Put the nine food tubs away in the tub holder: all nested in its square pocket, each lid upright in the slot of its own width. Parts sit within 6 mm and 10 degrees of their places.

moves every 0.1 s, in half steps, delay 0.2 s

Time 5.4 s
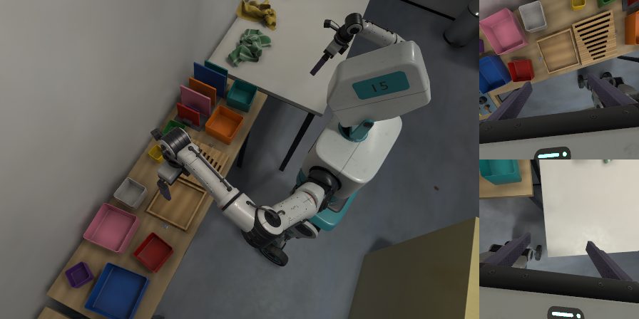C564 R622773502485598511560500580128e702736492 L479746340498600499556501583128e536692292

L509502455498490502500e520506469
L510506453498488502500e521510467
L514508452500488500500e524516462
L516512451502488500500e524520460
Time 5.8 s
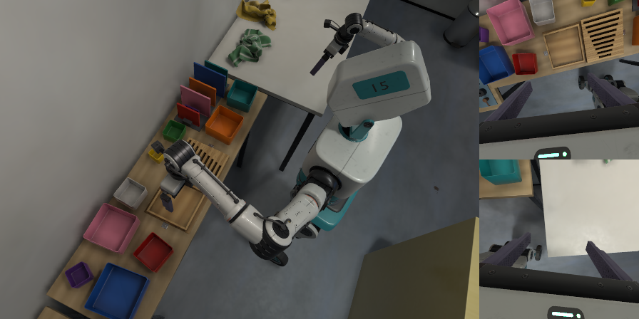C564 R622773502485598511560500580128e702736492 L481747331496600499549502587128e541694285

L518518453502488500500e526522460
L521522457502488500500e524526462
L523526462502490500500e523532462
L524530470503492497500e519536465
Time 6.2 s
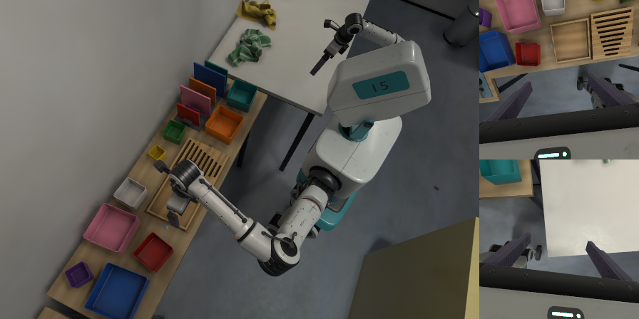C564 R622773502485598511560500580128e702736492 L485750320496600501541500591128e547699276

L524534476503494497500e516540468
L524538487503494497500e512542471
L523538495505498497500e509546474
L524538505506500499500e506548478
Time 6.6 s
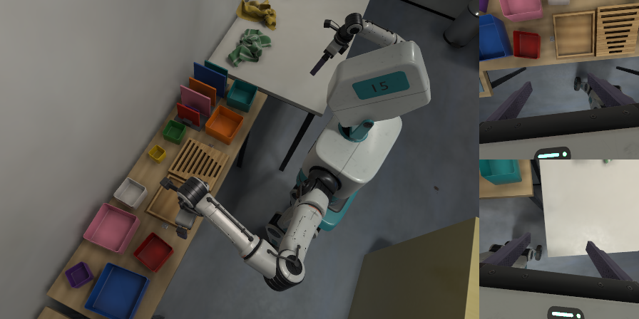C564 R622773502484598511560500580128e702736492 L491758315497600505536497593128e551709268

L521538514504502499500e501546484
L521534520504504499500e494546489
L520532528504506499500e488550492
R500500500 L519528533502508502500e485546497
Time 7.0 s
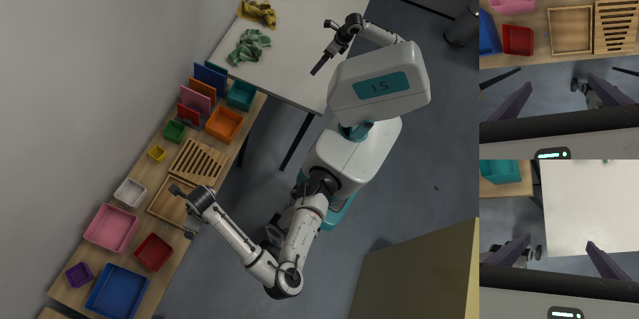C564 R622773502484598511560500580128e702736492 L495766318498600509537493593128e551719264

L518524537502508502500e482542502
L517520539503510503500e482538504
L513516540501512504500e481530506
L512510538501510506500e478524511
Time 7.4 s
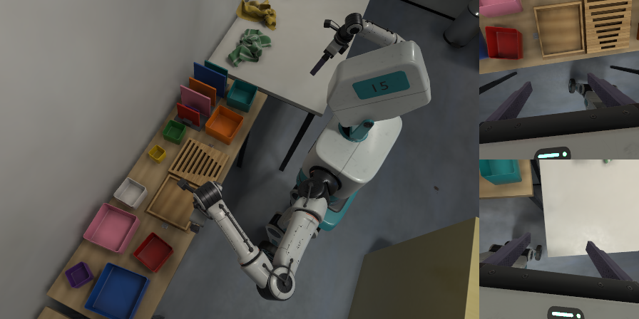C564 R622773502485598511560500580128e702736492 L499772326496599511543492590128e548729264

L512508538501510506500e480520511
L512504536501512506500e480516511
L511504532499510506500e482512510
L509502531500508508500e480508512
